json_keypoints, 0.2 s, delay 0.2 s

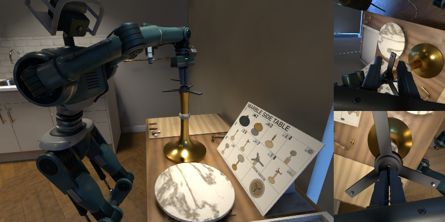R 501 80 381, 2 -2 -100, -71 -71 0, 5. L 339 154 484, 13 -70 -70, -11 69 -71, 26. Base. Camera 496 -785 559, -8 93 -35, 100 8 -4
{"right": {"points": [498.2, 82.8, 501.1, 509.8, 88.8, 381.1, 492.5, 71.5, 381.1]}, "left": {"points": [323.2, 237.5, 568.8, 336.3, 169.5, 468.2, 341.5, 137.7, 500.8]}, "base": [0.0, 0.0, 0.000]}

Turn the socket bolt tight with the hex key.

{"right": {"points": [502.4, 82.9, 497.0, 515.2, 80.9, 377.3, 495.4, 77.9, 376.9]}, "left": {"points": [324.1, 237.3, 568.8, 337.0, 169.3, 468.1, 342.2, 137.5, 500.7]}}
